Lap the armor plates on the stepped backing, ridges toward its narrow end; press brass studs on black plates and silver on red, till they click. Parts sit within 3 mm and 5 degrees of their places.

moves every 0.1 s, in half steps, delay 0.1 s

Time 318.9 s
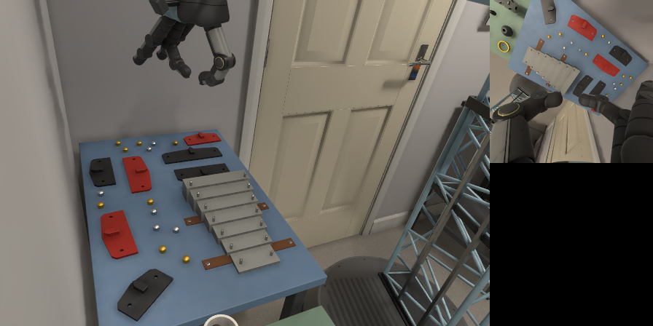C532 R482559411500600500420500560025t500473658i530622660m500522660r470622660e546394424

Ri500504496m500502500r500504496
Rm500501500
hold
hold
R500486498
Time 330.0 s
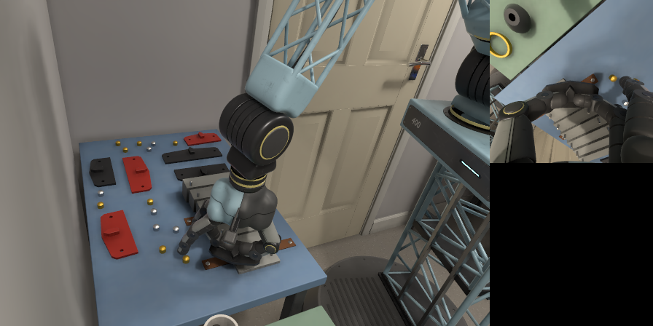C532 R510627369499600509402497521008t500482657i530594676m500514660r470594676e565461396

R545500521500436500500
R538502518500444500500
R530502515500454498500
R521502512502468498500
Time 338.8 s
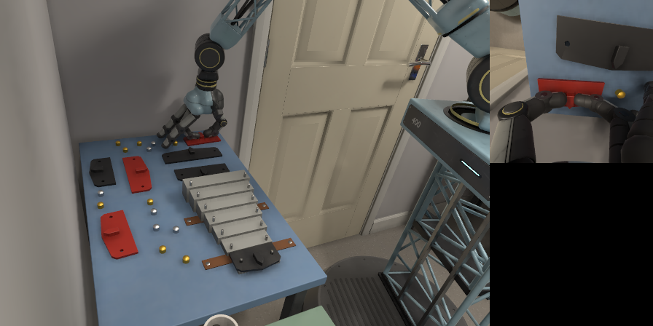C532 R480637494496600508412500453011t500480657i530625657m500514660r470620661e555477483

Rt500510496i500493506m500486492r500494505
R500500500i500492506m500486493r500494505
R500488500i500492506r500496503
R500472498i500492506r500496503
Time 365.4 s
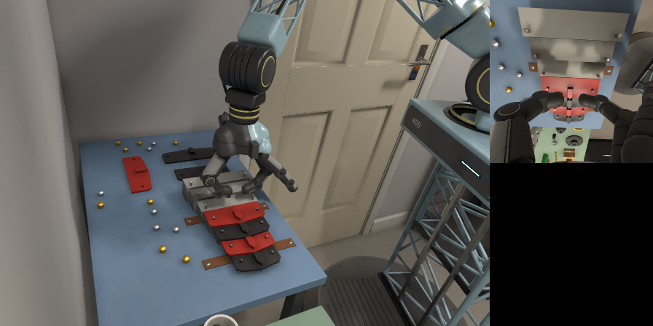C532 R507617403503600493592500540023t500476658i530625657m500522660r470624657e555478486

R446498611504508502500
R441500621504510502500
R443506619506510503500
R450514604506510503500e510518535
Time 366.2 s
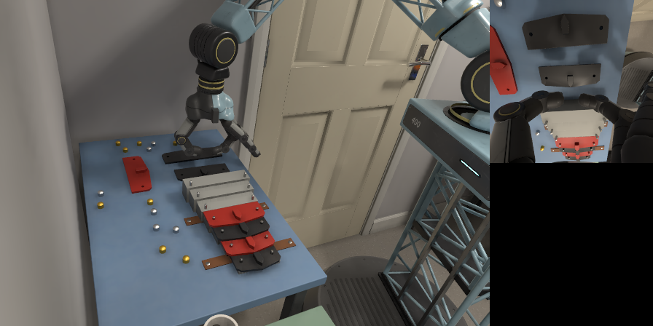C532 R488621445500600499596500529024t500475658i530625657m500522660r470625657e562484502

R498526504
R502514498
R502506498
hold
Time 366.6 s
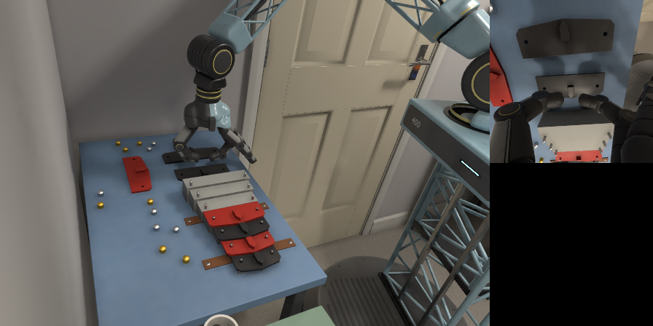C532 R487627447500600500596500528024t500475658i530625657m500522660r470625657e560487502

hold
R500500500
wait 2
R500510498t500501500m500499500
R500522498500502500500t500502499i500499501m500497499r500499501
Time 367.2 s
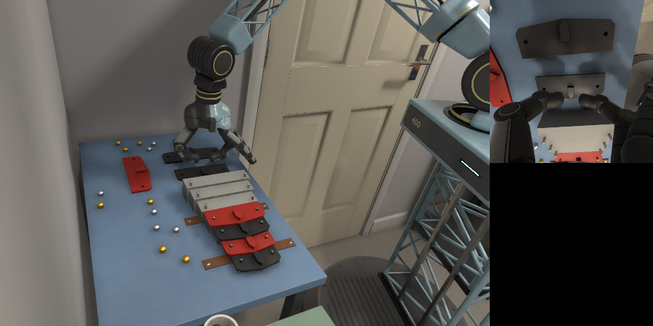C532 R487628447500600500596500528024t500475658i530625657m500522660r470625657e560487502

R500528498t500501500i500500501m500499500r500500501
R502526498t500502499i500499501m500497499r500499501
R502522500t500500501i500500499m500500501r500499500
R500522500t500501501m500499501
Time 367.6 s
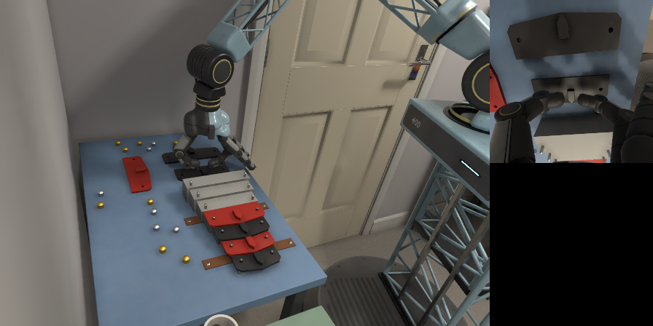C532 R487633446500600500596500527021t500477657i530625657m500520659r470625657e557490502

R500518500t500504501i500502498m500496501r500503497e493518505
R500512500t500505500m500495500e497514506
R500506502t500505500m500495500e498506502
Rt500504500m500495500
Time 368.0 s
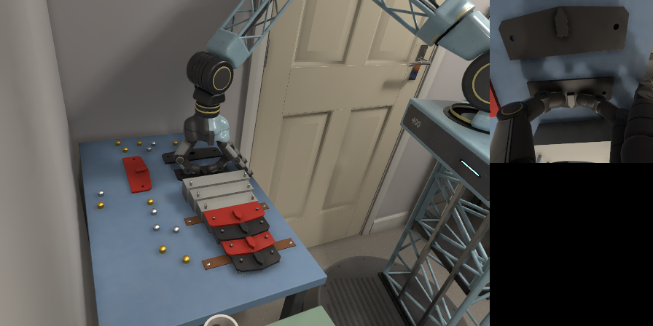C532 R487636446500600500596500527014t500479658i530621661m500517660r470620661e556493502

Rt500499500m500499500
Rt500502498i500502498m500494497r500503498
Rt500506496i500498502m500488493r500499501
Rt500509495i500494505m500485491r500494504
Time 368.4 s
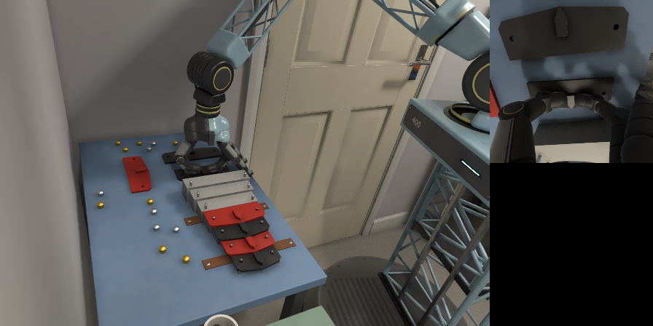C532 R487636446500600500596500527011t500481657i530621660m500515659r470621661e556493502

R500500500t500508496i500492506m500486493r500492507
R500488500t500509497i500492506m500485493r500492506
R500472498t500509496i500493505r500492505
R502446500t500510496i500493504m500484492r500492505
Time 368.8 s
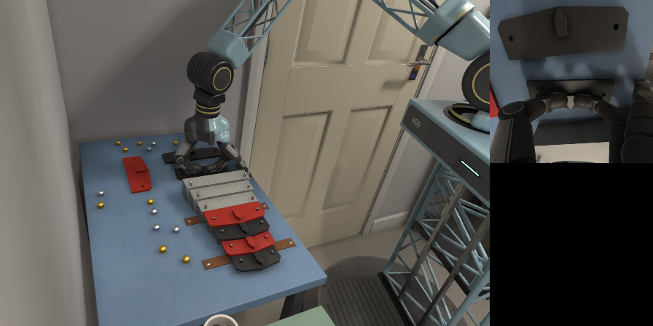C532 R487636446500600500596500527008t500482657i530613667m500514659r470614666e556492502

R502426498i500495503r500492505
R505426491500498500500i500495503r500492505
R510444479i500494504r500492504
R518468462500496498500e507480489
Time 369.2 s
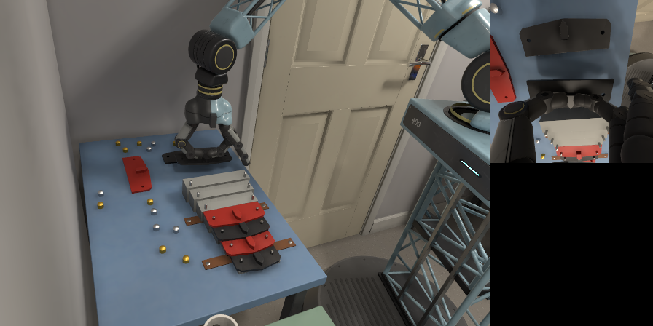C532 R487622445499600500596501528008t500482657i530606671m500514660r470604672e562484501

R526486445500494500500e496488480
R538498423500494500500i500500499r500495502
R546500408500492500500
R549500402500492498500i500500499
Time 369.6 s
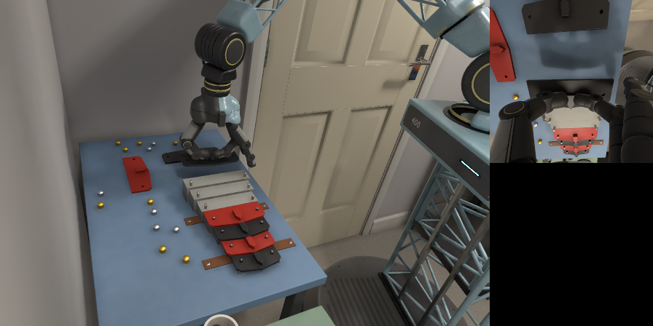C532 R493618434499600500595501531008t500482657i530601674m500514660r470598675e561479497

R547500404500492498500i500496502e478490452
R541506417500492498500i500494503e477498458
R533512434498494500500e478502464
R523516455498496500500e483506476
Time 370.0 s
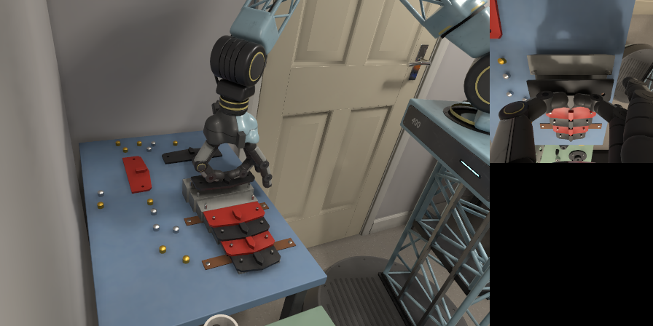C532 R502619414500600501593500537008t500482657i530598675m500514660r470595676e557477486

R513514474
R507510487500498500500
hold
R500502500
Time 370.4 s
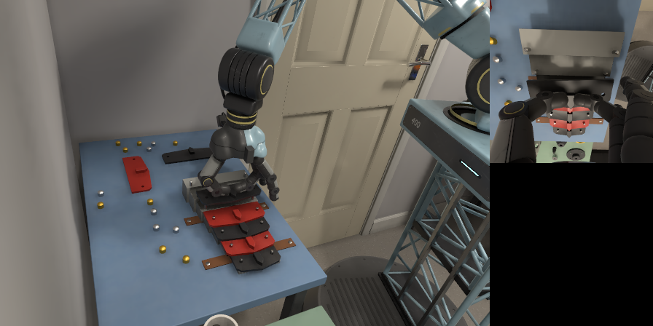C532 R506622407500600500592500539008t500482657i530596676m500514660r470595676e554477481

hold
hold
hold
hold
R500502500500502498500
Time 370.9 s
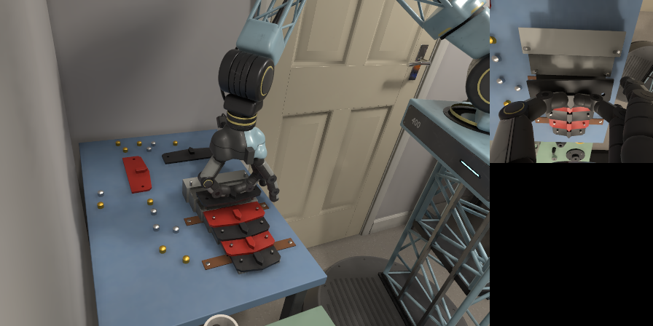C532 R506622407500600500592500539008t500482657i530596676m500514660r470595676e553478481

R500506500500506496500
R498508500500506496500
R498508498500504498500
R500508498500502498500
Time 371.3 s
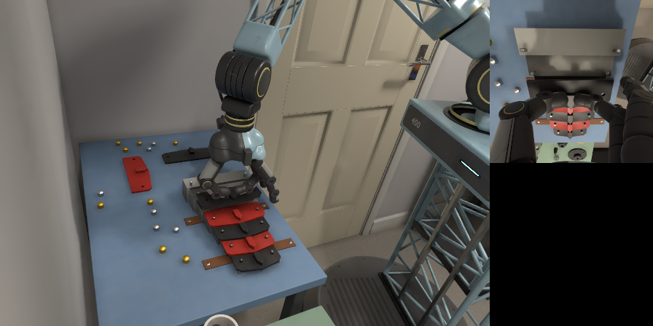C532 R506623407502600500593498536008t500482657i530596676m500514660r470595676e552479482

R502508500
R500508502
R500508500
R500508498
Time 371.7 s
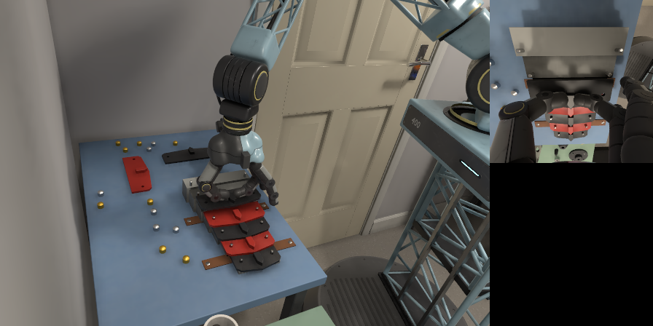C532 R506625407503600500593497535008t500482657i530596676m500514660r470595676e551481482

R500508500
R500508502
R500508500
R500506500t500505498m500491496
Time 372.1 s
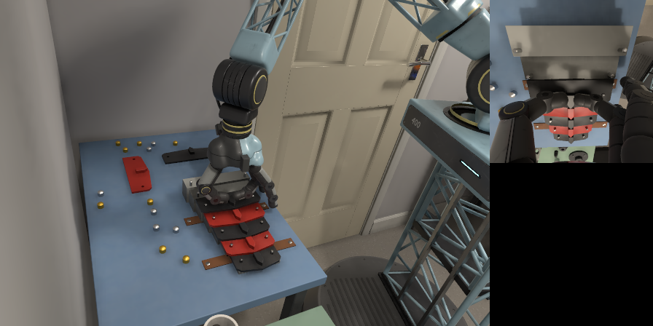C532 R506627407503600500593497535008t500482657i530596676m500514660r470595676e550482481

Rt500499500m500499500
Rm500501500
hold
Rt500499499m500501499
hold
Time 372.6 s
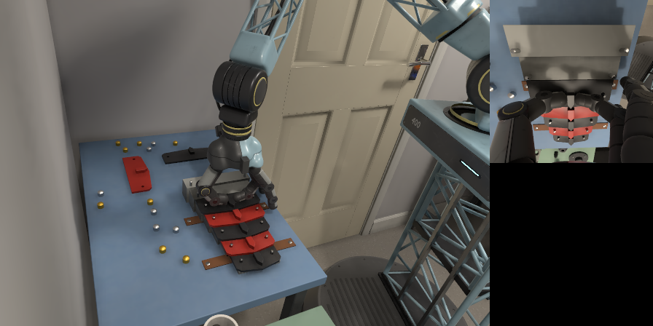C532 R506628407503600500593497535012t500480657i530596676m500516660r470595676e550482481

Rt500497499m500502499
Rt500497500
Rt500499500
Ri500513493m500501501r500514493
Rt500501501i500518489r500517491
Ri500522486r500517490
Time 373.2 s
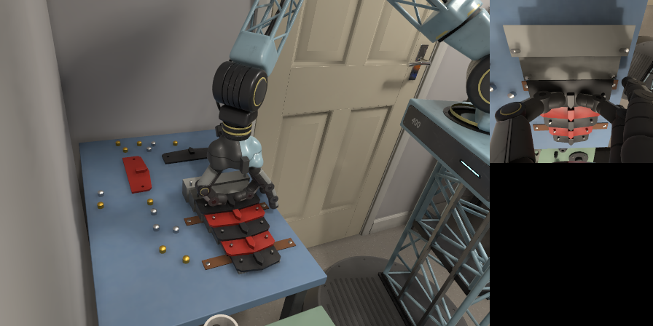C532 R506628407503600500593497535016t500478657i530602673m500518660r470601673e550482481

Ri500516489m500501500r500516489
R500494500t500497501i500511492m500504500r500514490
R502482500t500496500i500506495r500510492
R500464500500502500500i500503497
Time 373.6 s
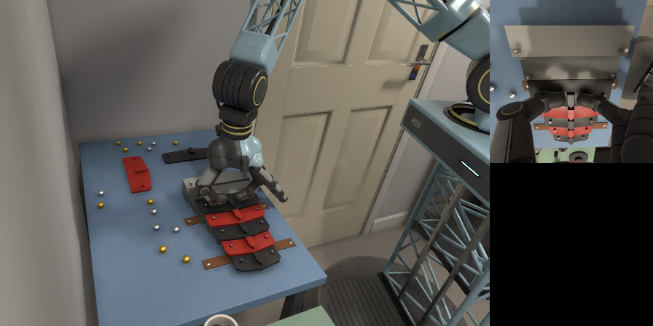C532 R506627407503600500593497535019t500478658i530622659m500520660r470622660e550482481

R494448503500504500500m500502500r500503498
R483452508500512500500i500502498r500504496
R468470518500524500500i500504496r500503497e511492511
R449488526500538500500
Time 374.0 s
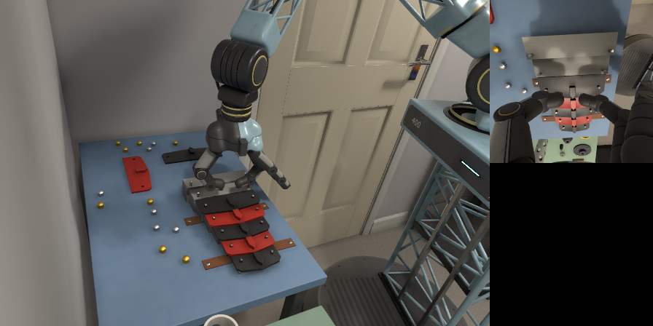C532 R503617408502600500596498529024t500475657i530621660m500522660r470624657e555476482

R432496536500550500500
R420498541500556502500i500503497
R413500546500560502500
R409500547500560502500
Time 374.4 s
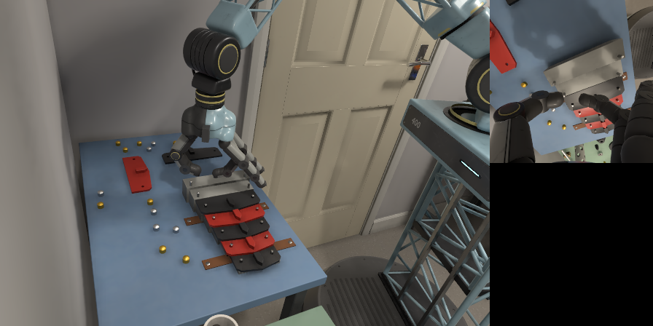C532 R488617416502600499600498491024t500475658i530621660m500523660r470625657e554478482

R409500547500560502500
R411498546502560502500i500503497e479524490
R411500548502562502500e477528489
R409506547502560502500e472532483
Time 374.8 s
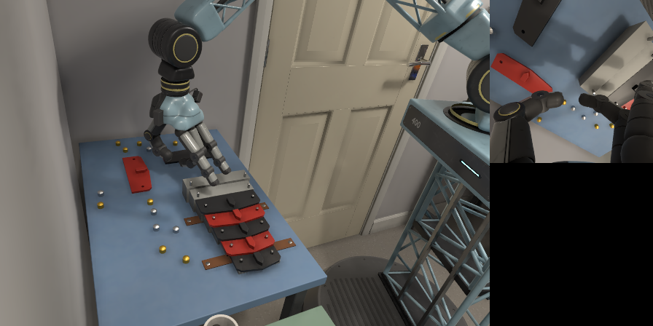C532 R468617427502600498585498448024t500475658i530620661m500523660r470625657e549483481

R412514542502560502500i500503497e469536479
R420526539502556504500e467542480
R433538534502548504500i500503497
R453540526502536502500i500503497
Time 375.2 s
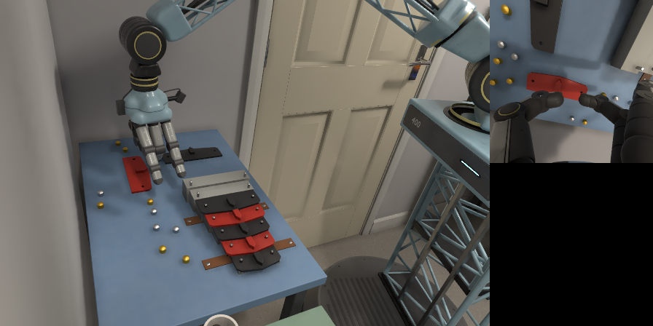C532 R450621436501600499555499417024t500475658i530619662m500523660r470625657e543492477

R470534516502522502500i500506494
R485526508500512502500
R494514501
R500506500
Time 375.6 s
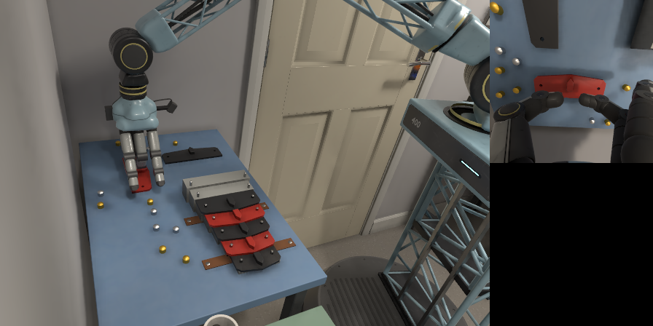C532 R444627439501600499541499409024t500475658i530618662m500523660r470625657e538499475

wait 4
R500500500
hold
hold
R500512500t500503500m500497500
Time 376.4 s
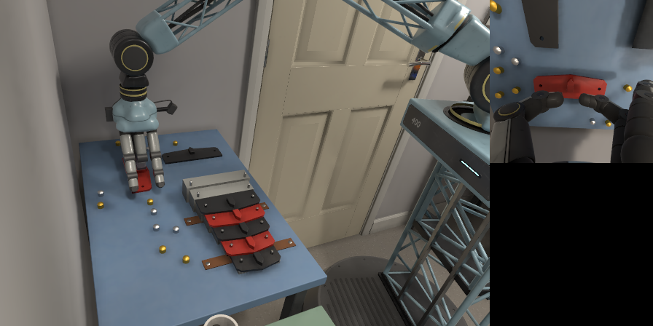C532 R444628439500600500542500409024t500475658i530619662m500523660r470625657e538500475

R500522500502500500500t500502499i500505495m500496498r500499501
R498528500t500501500i500506495m500499500r500500501
R498524500m500498499
R500522500t500504498i500503497m500493497r500496503
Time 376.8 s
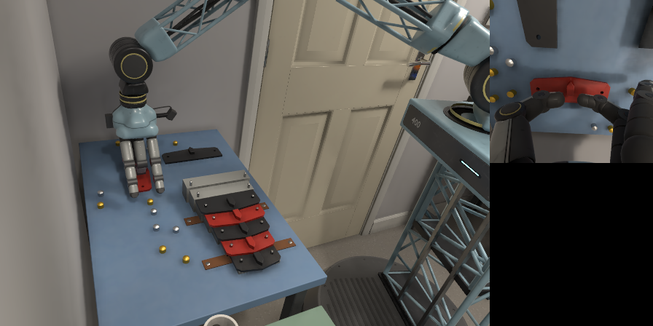C532 R444633439501600500542500409020t500477657i530621661m500520660r470625657e537502474

R500522500t500500501i500503497m500499500r500499500
R500518500t500503500m500497501r500502498
R500514500t500504501i500502498m500498502
Rm500496501
